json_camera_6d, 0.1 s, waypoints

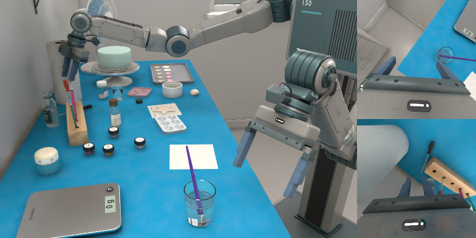R -418 -165 1246, -33 89 32, 80 44 -41, 30. L 159 106 619, -38 92 12, -61 -34 71, 110. Camera 542, 0 -90 -44
{"right": {"position": [-0.418, -0.165, 1.246], "rotation": [0.504, -0.126, 0.854, 0.798, 0.445, -0.406], "gripper": 0.030}, "left": {"position": [0.159, 0.106, 0.619], "rotation": [-0.692, -0.196, -0.695, -0.615, -0.344, 0.710], "gripper": 0.110}}

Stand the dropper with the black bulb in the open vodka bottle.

{"right": {"position": [-0.398, -0.141, 1.268], "rotation": [0.613, 0.028, 0.790, 0.703, 0.437, -0.561], "gripper": 0.030}, "left": {"position": [0.159, 0.106, 0.620], "rotation": [-0.695, -0.194, -0.693, -0.615, -0.340, 0.712], "gripper": 0.110}}
